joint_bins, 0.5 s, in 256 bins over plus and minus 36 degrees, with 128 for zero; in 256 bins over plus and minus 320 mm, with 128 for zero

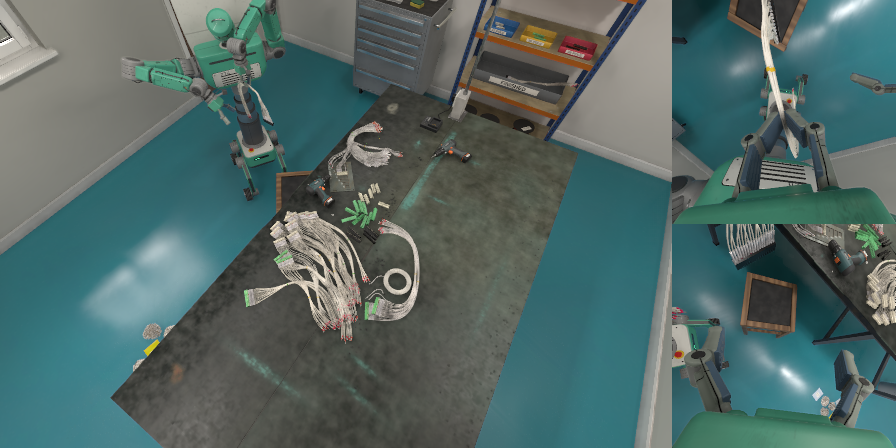R joints 136 42 55 117 -69 -37 -4, 504 -136 1052, 38 51 -77, 90 -41 17, 116. L joints 161 -5 44 90 -11 -75 68, 392 6 1148, -2 3 -100, 36 -93 -4, 5. Torso joints 248. Base. Camera 2122 -206 2312, -50 21 -84, 40 92 -1

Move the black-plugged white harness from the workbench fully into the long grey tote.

128 129 128 128 128 128 127 255 128 127 128 127 128 127 128 0 128 113 190 115
